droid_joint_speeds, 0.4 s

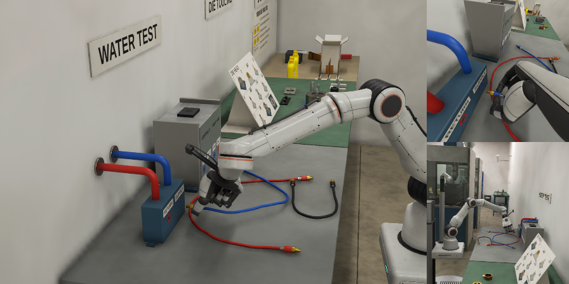R joints -27 30 79 -69 88 121, 734 155 41, 47 4 -88, -8 -99 -9, 2, tips 26 49 154, 26 80 156, 9 64 88, -14 61 79, -31 59 72. Torso joints 317. Base. Camera 442 1514 777, 16 -92 -35, -99 -17 -2

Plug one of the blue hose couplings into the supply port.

[0.00, 0.00, 0.00, 0.00, 0.00, 0.00, 1.00, -0.001, -0.004, 0.003, -0.001, 0.004, 0.003, 0.000, 0.000, 0.003, 0.000, 0.000, 0.000, 0.000, 0.000, 0.000, 0.000, 0.000, 0.000, 0.000]
